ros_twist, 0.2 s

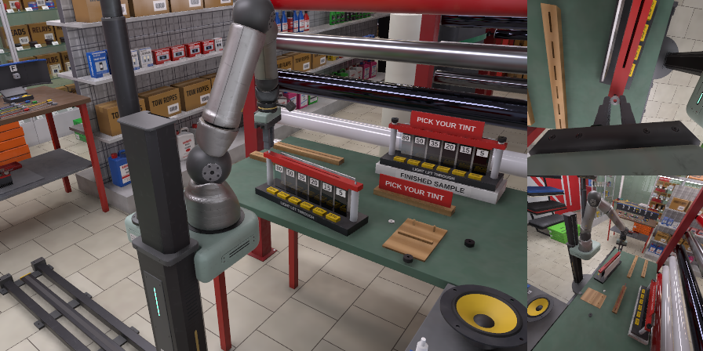R 413 103 175, 0 0 -100, -98 -22 0, 16. Base. Camera -654 -767 715, 69 58 -43, 63 -78 -4

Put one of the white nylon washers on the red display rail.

twist: {linear: {x: 0.000, y: 0.001, z: -0.055}, angular: {x: 0.00, y: 0.00, z: 0.00}}
gripper: {position: 0.000}
cmd_vel: {linear: {x: 0.000, y: 0.000}, angular: {z: 0.00}}
